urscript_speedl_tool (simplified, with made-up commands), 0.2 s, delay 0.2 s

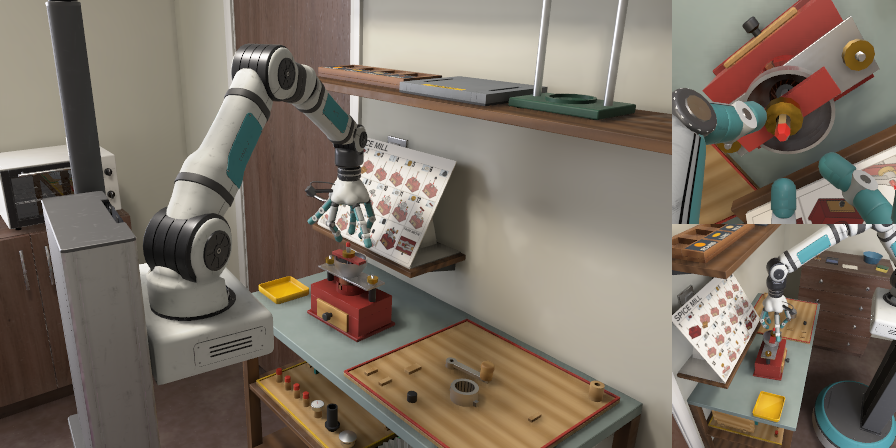R 33 563 1485, 0 100 0, 76 0 64, 48, tips 0 -32 147, 111 -36 131, 19 26 146, -19 26 147, -113 -36 129. Camera 818, 0 34 94, 100 0 0

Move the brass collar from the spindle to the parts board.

speedl(in_tool([-0.001, -0.002, 0.093, 0.00, 0.00, 0.00]), a=5)
rq_move(177)
set_thumb([0.000, 0.000, 0.000])
set_index([0.000, 0.000, 0.000])
set_middle([0.000, 0.000, 0.000])
set_ring([0.000, 0.000, 0.000])
set_little([0.000, 0.000, 0.000])
